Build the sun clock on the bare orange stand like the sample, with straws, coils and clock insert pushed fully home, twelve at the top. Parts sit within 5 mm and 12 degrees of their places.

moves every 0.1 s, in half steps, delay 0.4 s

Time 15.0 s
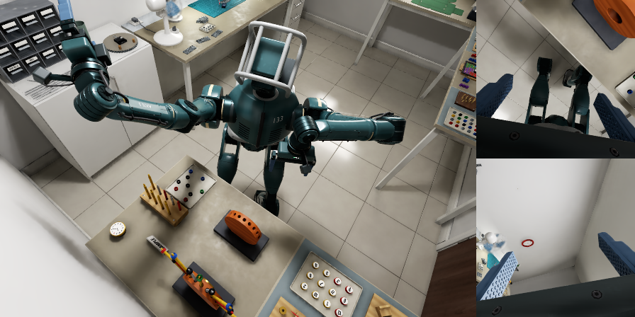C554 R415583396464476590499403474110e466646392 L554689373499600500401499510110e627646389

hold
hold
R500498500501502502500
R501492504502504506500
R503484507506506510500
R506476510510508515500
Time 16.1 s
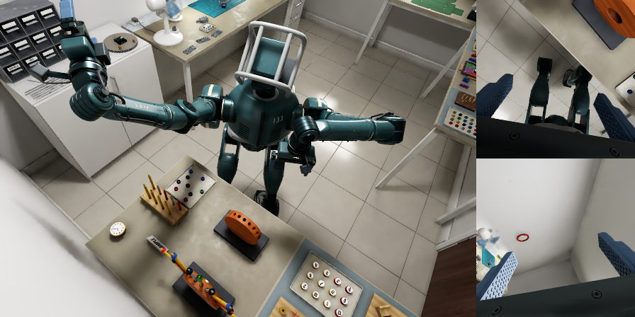C554 R416577398475465590508406467110e464647392 L554689373499600500401499510110e627646389

R529436491541524534500
R533432479549526533500
R533434464555528531500
R529438448559532525500e470512505
R522444434563536519500e470512505
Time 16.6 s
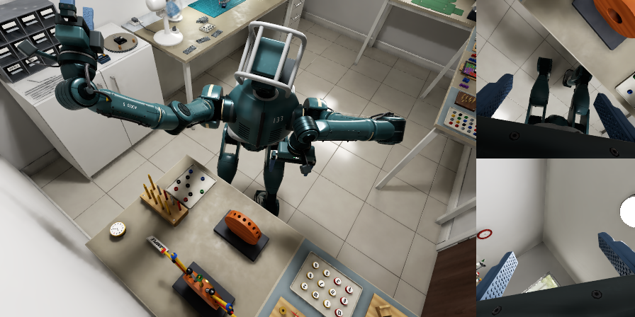C554 R423561398506436577525427437110e458649392 L554689373499600500401499510110e627646389

R509454422566538511500e469518503
R494464410567542502500e467522504
R474476405565546492500e464522505
R455486410561550485500e462522508
R436494422552554480500
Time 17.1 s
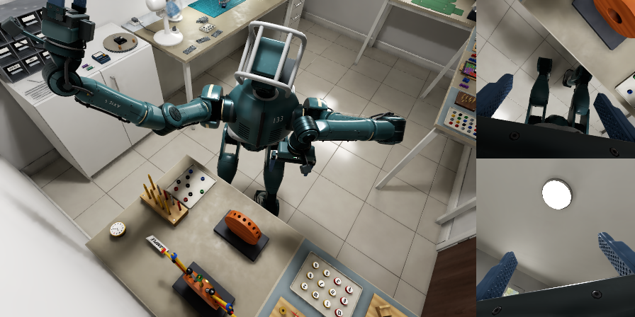C554 R428547382537410524509478403110e450653393 L554689373499600500401499510110e627646389

R420502441543560473500
R411506463532566471500
R413506491518568474500
R420504520504570477500e461526515
R433504549490576485500e454534520
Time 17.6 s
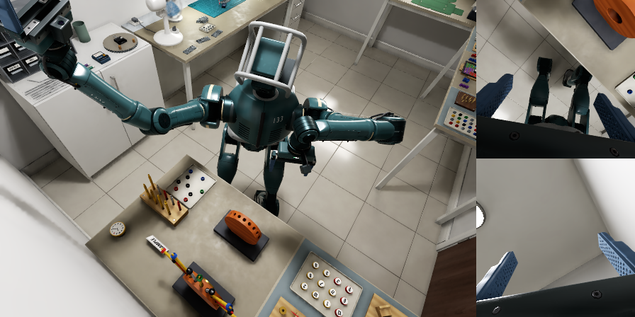C554 R413545361517408464462528412110e440658396 L554689373499600500401499510110e627646389

R453506574477582496500e456540519
R480510589469584510500e457544521
R521516588464580524500e456546525
R560524580464574535500e458548529
R602534559465566550500e462544530
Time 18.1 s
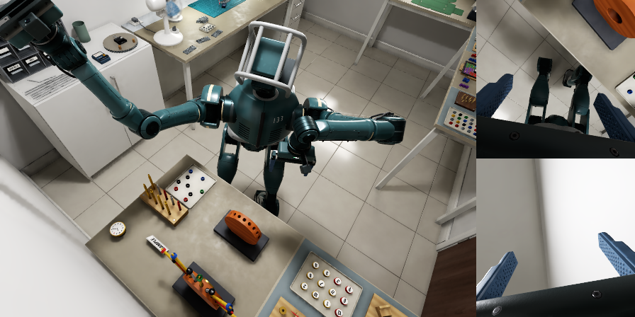C554 R396546369481407468422534448110e429667400 L554689373499600500401499510110e627646389

R631550540467558560500
R651574515473550568500
R662600492480542576500e466540541
R660624471487534582500e470532539
R649646458494524584500e473526540
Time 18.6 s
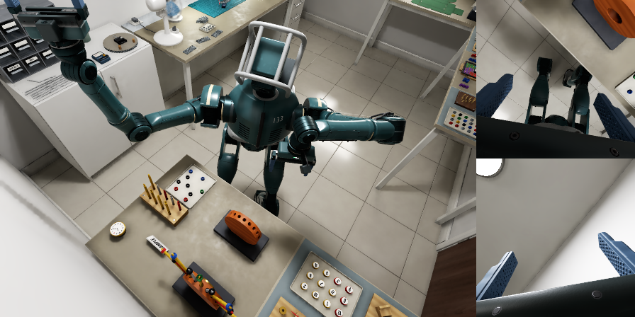C554 R418555388515402509401485508110e418679407 L554689373499600500401499510110e627646389

R636670452501518585500e475526542
R612686451506512583500
R587696454512506581500
R564696465517502577500
R545696477522500573500
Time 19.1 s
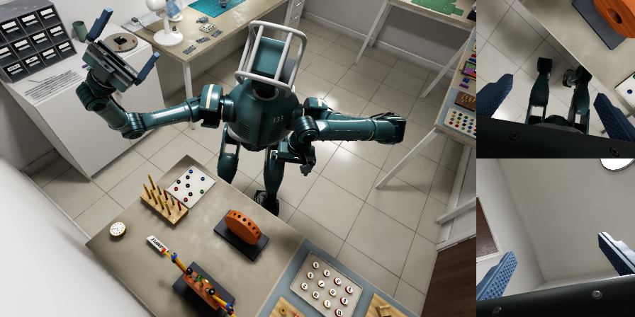C554 R458593380580440505442425532110e410688418 L554689373499600500401499510110e627646389

R524686489524498568500
R506676498524496564500
R492658507524494557500
R487642516524494551500
R482620520523494545500
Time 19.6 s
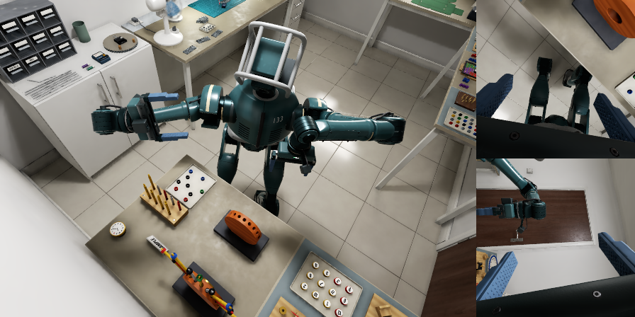C554 R471640374600497500497402518110e405692428 L554689373499600500401499510110e627646389

R477604524521494539500
R477586524518494531500
R480566520516496526500
R485548516512496519500
R487532511509498514500
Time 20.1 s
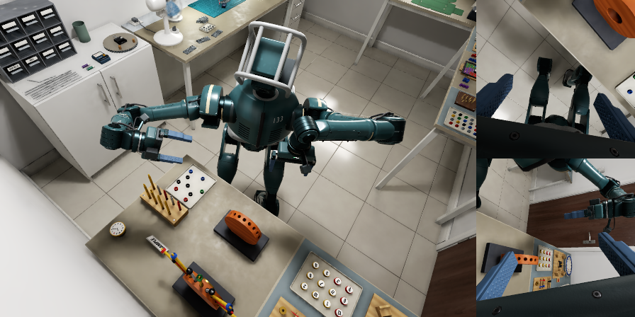C554 R467676378591539510540408499110e403694435 L554689373499600500401499510110e627646389

R492518507
hold
hold
hold
hold
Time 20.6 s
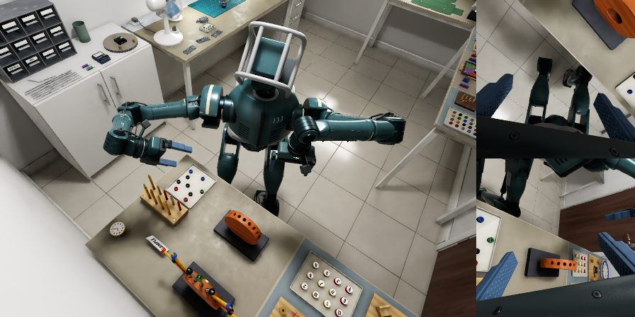C554 R463688382584552517554416491110e403694438 L554689373499600500401499510110e627646389

R475518486498498511489 L527506492496500500500
R450538470494496524476 L556512485492500501500
R430552456492498531500 L579518478488500502500
R419560452492498535481 L591520474485500501500e579538538
R412564448491496538500 L594520472485500501500e579544545
R411564446492496540500 L597520474485500501500e576552548
R411564446492496540500e509486473 L599520473485500501500e573560551
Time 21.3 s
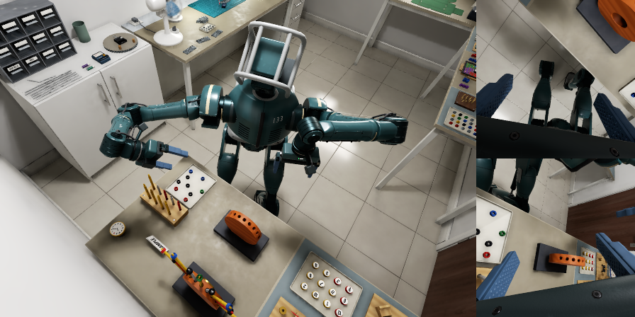C554 R454695376575564516565424495090e404695434 L564691370499600494401499510110e637651392

R411562446489496538500e507480478 L598518471485500501500e566562554
R409562447489498538500e507480480 L596520472485500501500e557564555
R408564445490498540500e510488475 L596520472485500499500e552564557
R406562446490496540500 L593520473485500499500
R408562445490496540500 L589518475485500501500
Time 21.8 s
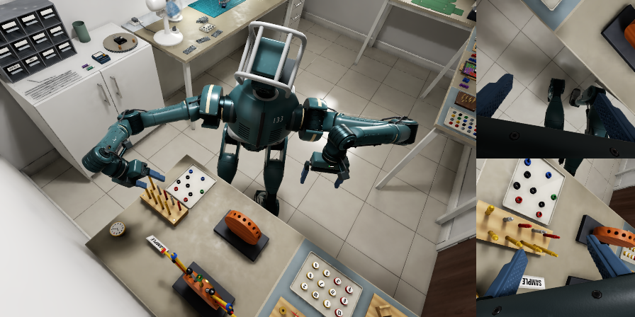C554 R434710364552584513585447502080e406693426 L588696363497598482401499511110e656666406

R408564445490498540500 L578514479487500501500
R414562447491498538500 L558510484492500501500
R427568455491496531500 L532506490496500500500
R449572468493496522500
R472566483496498512500 L500500500
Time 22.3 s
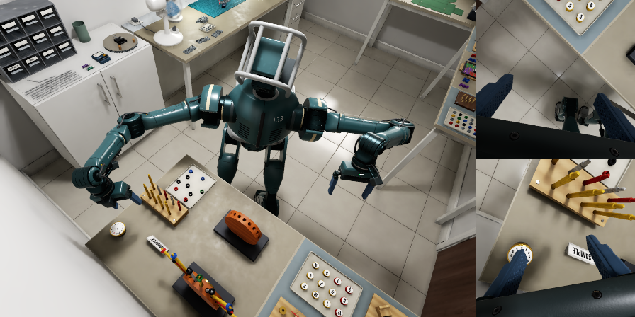C554 R410727350520598506598480508080e410692418 L613701357496595469401499511110e667682420

R492552495
R497528499
R500510500
hold
hold
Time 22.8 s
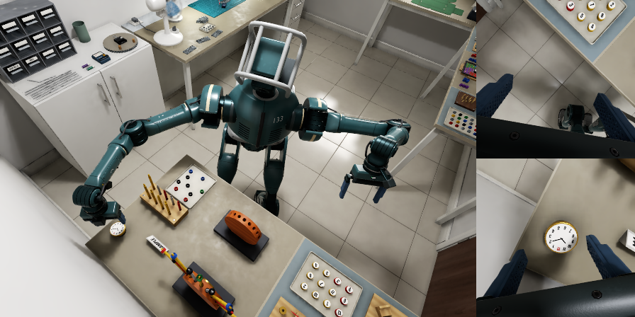C554 R396744341500600501599500511080e412696414 L619702355496594466401500511110e668684423

R507510497
R517520494
R516526492
R509524495500500500495
R502520499
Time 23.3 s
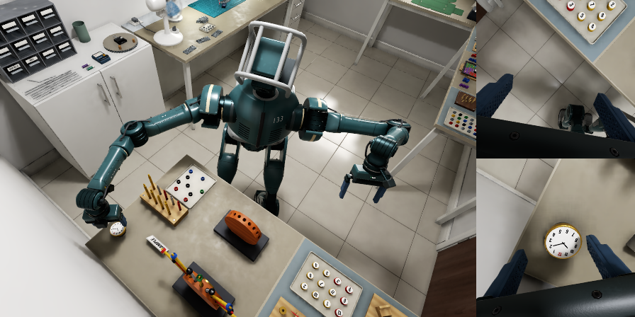C554 R396747341499600500599501511080e412697415 L619702355496594466401500511110e668684423

R500516500500500500494
R500510500
R500506500
hold
hold
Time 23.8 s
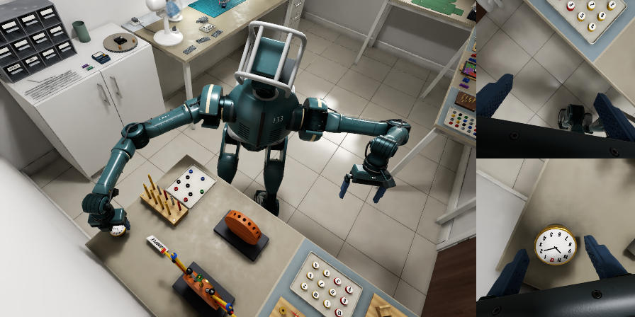C554 R399753340499600501599501511071e412699414 L619702355496594466401500511110e668684423

R500500500500502500467
hold
hold
hold
hold
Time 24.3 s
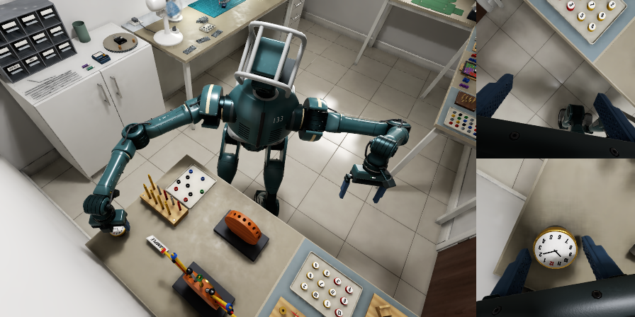C554 R399754340499600501599501510061e412699414 L619702355496594466401500511110e668684423

hold
R500470500
R504438500498498501500
R523418500491500504500
R548416497483500506500
R571428496476500509500
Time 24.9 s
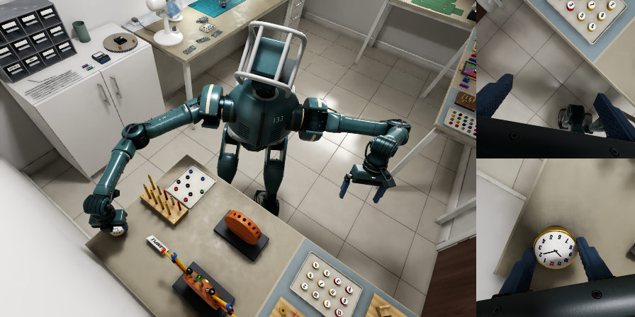C554 R399750340499600500599501510055e412699414 L619702355496594466401500511110e668684423

R586440495472500511500
R592446495468500512500
R596446493468500512500
R596444493468500512500e497486503
R593444492468500512500e502486495
